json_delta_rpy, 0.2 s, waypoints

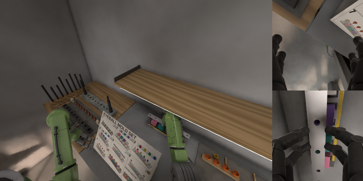R 579 -201 93, 21 -14 -97, -82 52 -25, 26, tips 19 -21 146, 18 21 146, -18 20 146, -18 -21 146. L 370 380 136, 0 0 -100, 0 -100 0, 126, tips 18 74 147, 18 -74 147, -18 -74 147, -18 74 147. Base. Camera 120 7 747, 80 6 -59, 7 -100 0

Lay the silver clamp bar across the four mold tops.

{"right": {"position": {"x": 1.6, "y": -0.7, "z": -2.7}, "rotation": {"roll": 3.1, "pitch": 5.1, "yaw": 0.0}, "grip": 0.09, "thumb": {"thumb_x": 0.0, "thumb_y": 18.1, "thumb_z": -7.9}, "index": {"index_x": 0.0, "index_y": -25.1, "index_z": -11.0}, "middle": {"middle_x": 0.0, "middle_y": -25.1, "middle_z": -11.0}, "ring": {"ring_x": 0.0, "ring_y": 26.0, "ring_z": -11.0}}, "left": {"position": {"x": 0.0, "y": -0.3, "z": 0.1}}, "base": {"forward": -0.5, "left": 0.2, "turn_left": 0.0}}
